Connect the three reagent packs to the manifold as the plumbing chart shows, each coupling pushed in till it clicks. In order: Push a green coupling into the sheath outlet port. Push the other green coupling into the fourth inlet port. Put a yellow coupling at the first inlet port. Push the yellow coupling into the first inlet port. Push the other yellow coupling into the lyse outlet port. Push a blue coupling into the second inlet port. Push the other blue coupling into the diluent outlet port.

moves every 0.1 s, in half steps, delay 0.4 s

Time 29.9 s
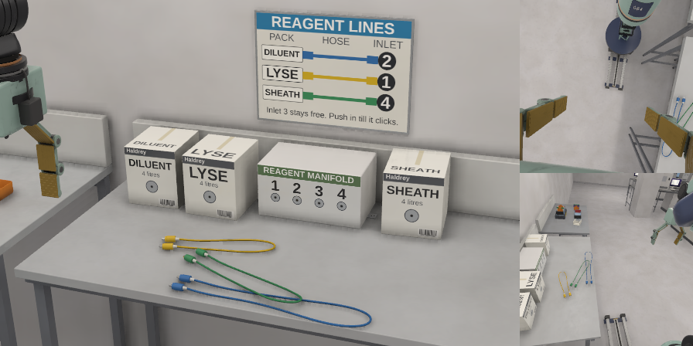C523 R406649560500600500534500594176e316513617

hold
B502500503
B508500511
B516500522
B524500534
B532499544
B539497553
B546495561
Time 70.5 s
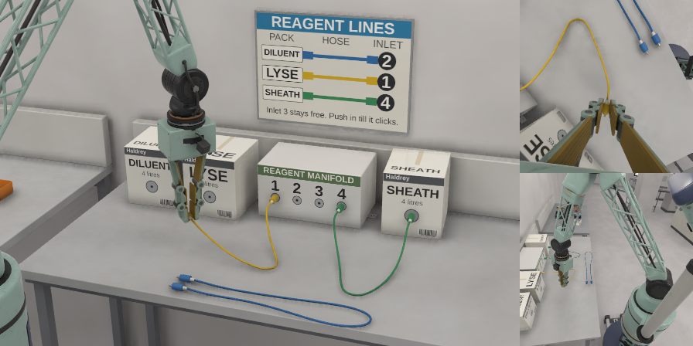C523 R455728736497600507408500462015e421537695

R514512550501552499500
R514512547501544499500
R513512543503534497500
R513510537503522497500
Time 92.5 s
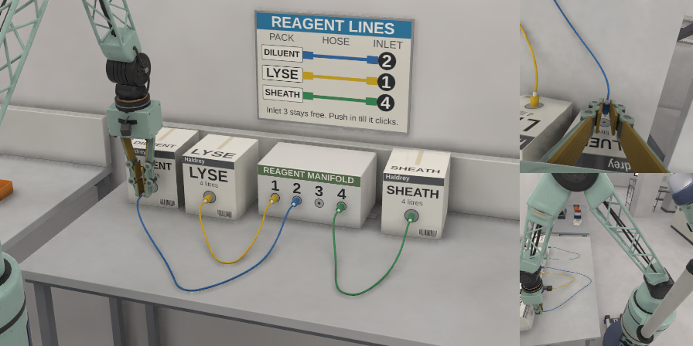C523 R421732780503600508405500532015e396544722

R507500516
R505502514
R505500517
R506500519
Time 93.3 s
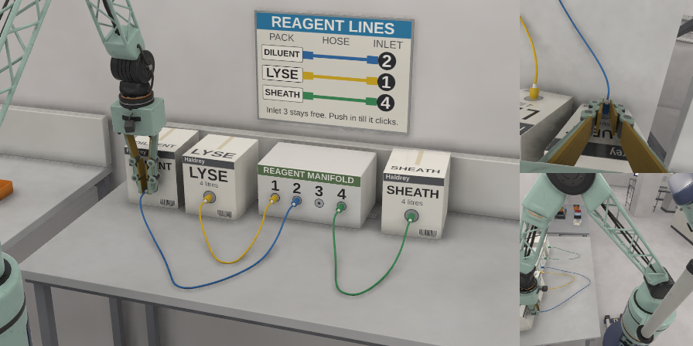C523 R422732785502600506405500532015e396546724

R499500499
hold
R499500496
hold
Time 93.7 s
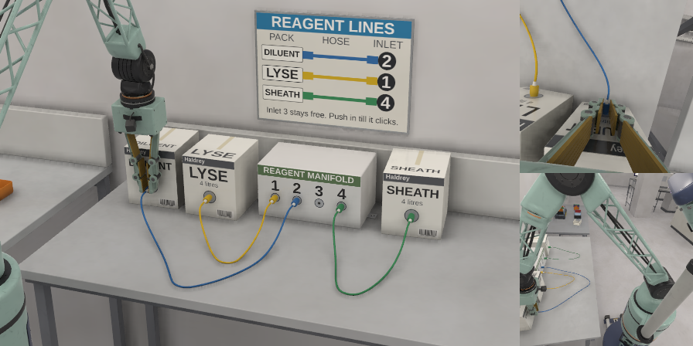C523 R422733786502600507405500532015e396547725

hold
R497500497497500500515
hold
R499500499500498500500
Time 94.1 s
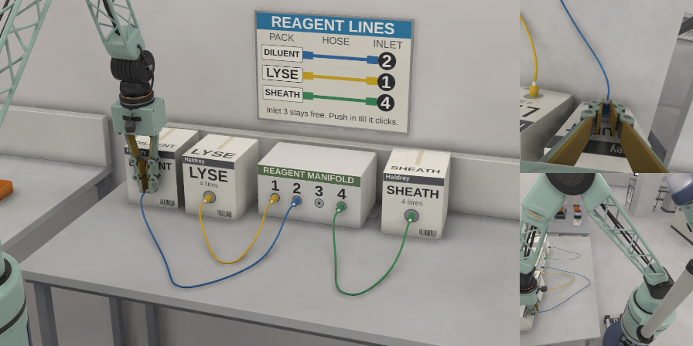C523 R422733786503600508405500532015e396546724

hold
R501496499
R499492499
R499482496
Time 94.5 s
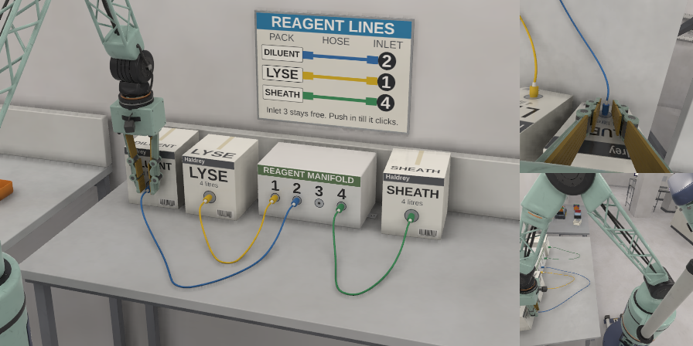C523 R422733785503600508405500531031e396546724

R499468490
R502454479
R503444468
R506442454499500501540
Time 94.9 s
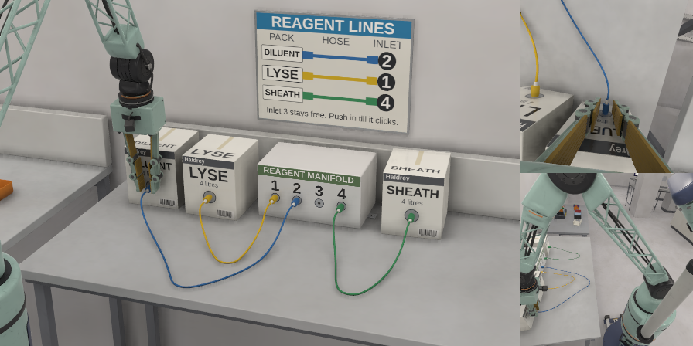C523 R422731785503600508405500531031e396545724

R510442444
R515448434
R518454428
R518460423
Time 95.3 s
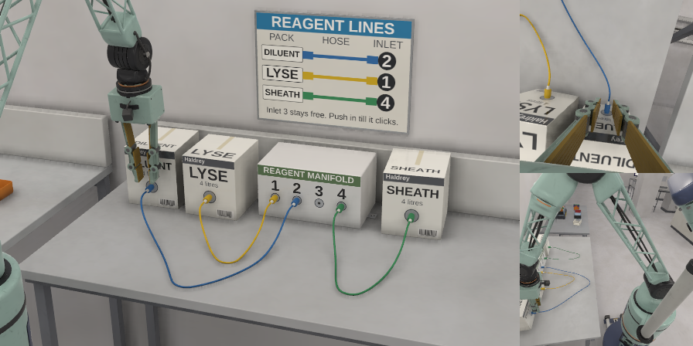C523 R422721780503600508405500531031e394539716

R520464421
R521470429
R519474438
R513482452
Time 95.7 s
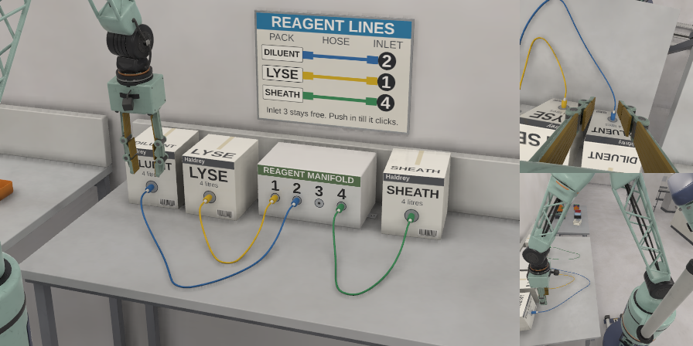C523 R426710765503600509405500531065e393529701

R508488468
R505496485
R503498494
hold
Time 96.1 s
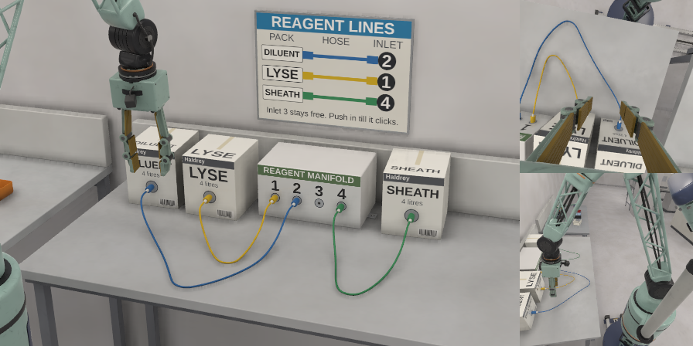C523 R430704751502600509405499531071e392522688

hold
hold
hold
hold
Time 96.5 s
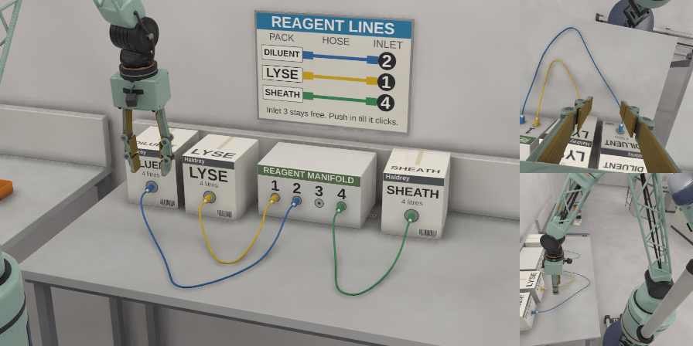C523 R431702747502600508405500531071e392521685

hold
hold
hold
hold
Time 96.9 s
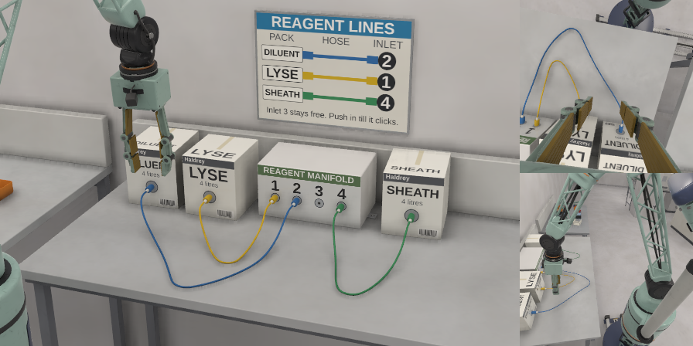C523 R431702748502600508405500531071e392521685

hold
hold
hold
hold
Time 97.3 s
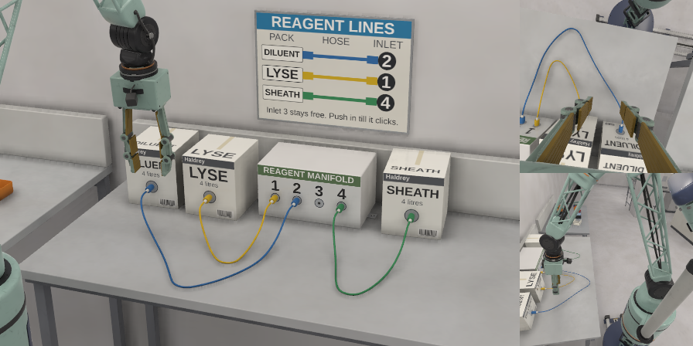C523 R431702748502600508405500531071e392521685

hold
hold
hold
hold
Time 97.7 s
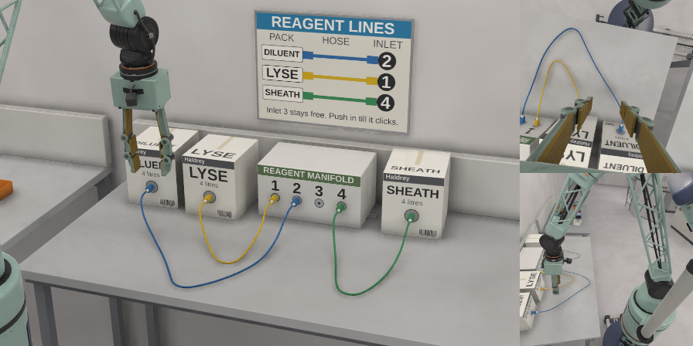C523 R431702748502600508405500531071e392521685

done
